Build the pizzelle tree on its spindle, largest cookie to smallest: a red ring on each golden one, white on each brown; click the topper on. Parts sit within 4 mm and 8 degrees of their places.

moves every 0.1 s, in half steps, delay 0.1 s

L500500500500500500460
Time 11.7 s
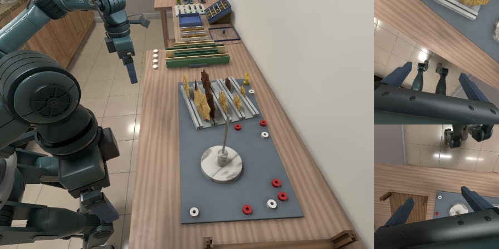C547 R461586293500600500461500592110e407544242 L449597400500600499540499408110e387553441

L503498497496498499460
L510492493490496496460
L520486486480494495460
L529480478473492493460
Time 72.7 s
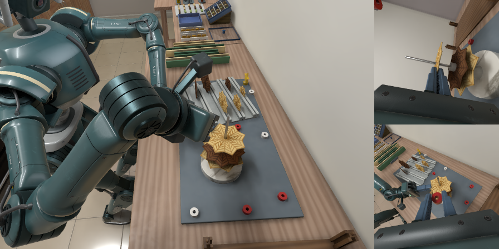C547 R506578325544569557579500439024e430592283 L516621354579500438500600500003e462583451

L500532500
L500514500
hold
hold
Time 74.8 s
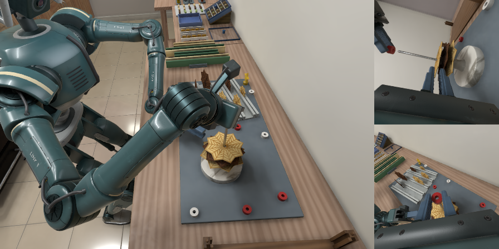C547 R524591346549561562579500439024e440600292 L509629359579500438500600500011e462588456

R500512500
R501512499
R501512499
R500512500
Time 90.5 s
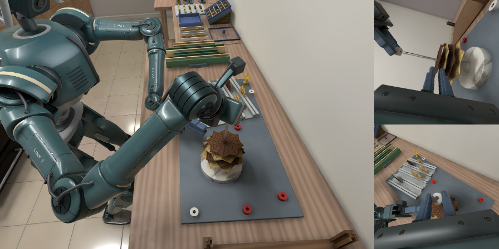C547 R524593346544570557579500439023e443598294 L510624358579500438499600500011e462586457

R500510500
R500510500
R500510500
R500508500
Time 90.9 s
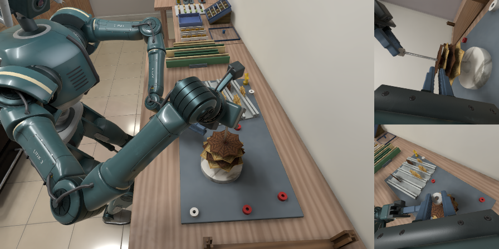C547 R524595346544570557579500439023e442600294 L510624358579500438499600500011e462586457

hold
hold
hold
R500518500
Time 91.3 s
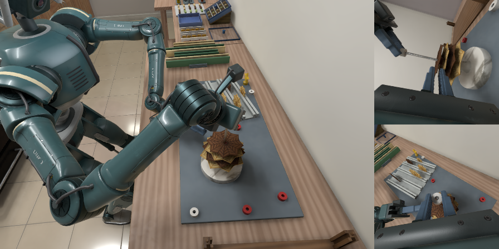C547 R524596346544570557579500439023e442600294 L510624358579500439499600500011e462586457

R500538500
R500564500
R500580500
R500586500
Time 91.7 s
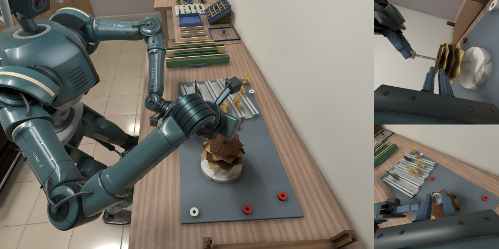C547 R524608346544570557579500439023e438605292 L510624358579501438499600500011e462586457

R500578500501500499500
R500558500
R500538500
R500518500
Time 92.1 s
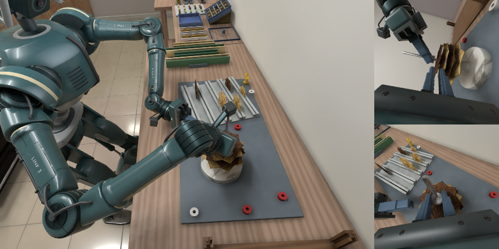C547 R524620346544569557579500439023e435610291 L510624358579501438499600500011e462586457

hold
hold
R500500500500500500512 L502502507500498506514
R499498499e500500500 L502502516499496513500e500484511
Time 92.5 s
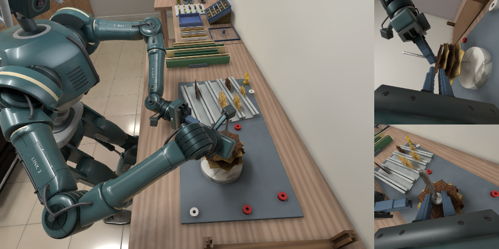C547 R524621346544569557579500439023e434611291 L510625358579501439499600500011e462586457

R490490487e491502494 L502502527500494523500
R481482473500502500500 L500502534500494531500
R477472452500508500500 L502502538499492535500
R479468438500514500500 L501502540498492537500
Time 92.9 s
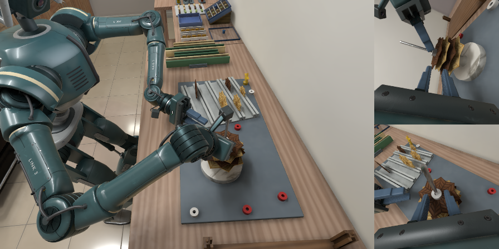C547 R522619342545569557579500438035e432610289 L511625364580515442481598499025e462582461

R502476441500524500500 L501504540499492538500
R528490454500532500500 L502502541501492537500e493458530
R545502465499536501500 L502504541499492538500e490452527
R550510468500538500500 L502504541499492538500
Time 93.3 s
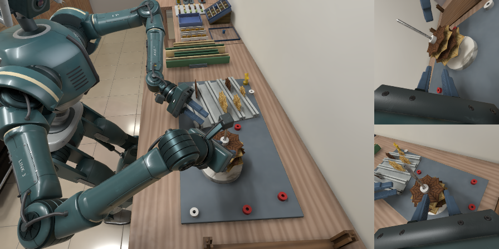C547 R525615330556569545563500422035e428607285 L511626374576539447452588496025e461572470

R552518470500538500500 L501504540501492537500
R556526468500538500500 L501502540501492537500
R559538465500538500500 L499502541499492538500
R563550464500536500500 L501502542499492538500
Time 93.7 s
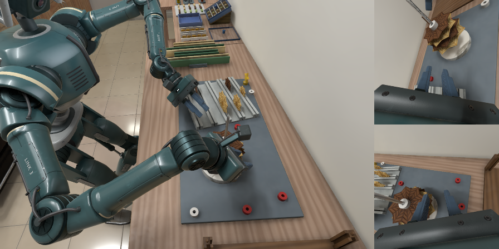C547 R535619324565569531543500409035e431608287 L511626381567555451433574493025e459565474

R565566460500534500500 L503502542499492538500
R566576461500530500500 L506500542499490538500
R563580467499524499500 L511498547499490538500
R559574477499516499500 L516496549501490537500
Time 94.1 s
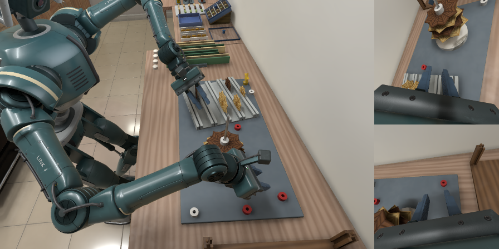C547 R548633316570570515520500402035e437612294 L512626391553572454416553487025e455555477

R548558488499510499500 L523496553501492537500
R535540498 L528496555499492538500
R518518501 L538494559499492538500
R506504500500500500500 L546490562499492538500
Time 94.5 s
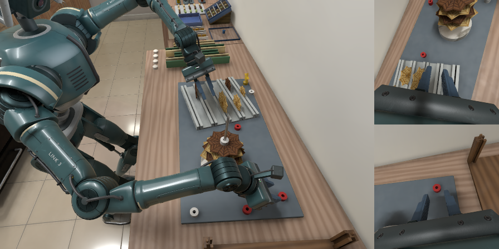C547 R557644313571569510514500401035e443615301 L517625402534583457406529481025e455558483

R500500500 L553492563499492538500
L555496561500494534500
L540508545499496524500
L524518527500496514500
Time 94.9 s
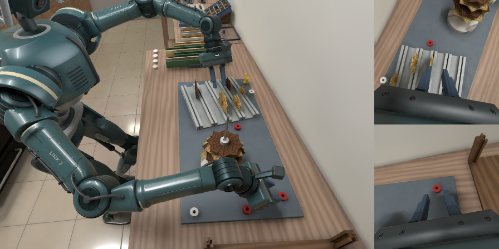C547 R557644313571569510514500401035e444615302 L528624415514589457403504477025e458569482

L511516511
L506506506
L501502501500500500500
hold
